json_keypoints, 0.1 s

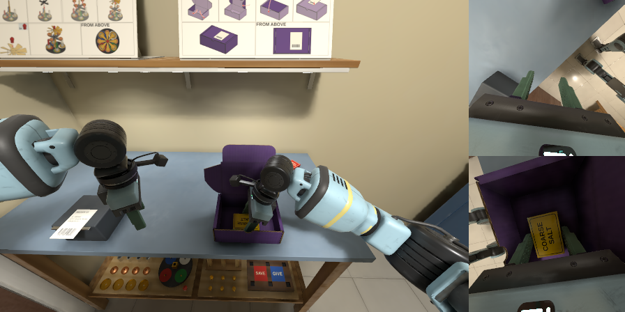R 529 -40 20, 1 31 -95, 100 -4 0, 58. L 483 240 116, -1 2 -100, -88 -47 0, 50. Base. Camera 233 0 466, 83 0 -56, 0 -100 0
{"right": {"points": [527.3, -76.8, 133.7, 489.5, -38.2, 19.6, 567.6, -41.1, 19.6]}, "left": {"points": [483.7, 237.5, 235.5, 451.4, 223.3, 115.5, 513.6, 256.3, 115.6]}, "base": [0.0, 0.0, 0.000]}

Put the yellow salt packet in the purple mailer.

{"right": {"points": [527.3, -77.8, 131.7, 484.0, -39.0, 17.6, 573.1, -42.3, 17.5]}, "left": {"points": [483.8, 237.4, 235.2, 451.6, 223.1, 115.2, 513.7, 256.2, 115.2]}, "base": [-0.1, 0.1, 0.000]}
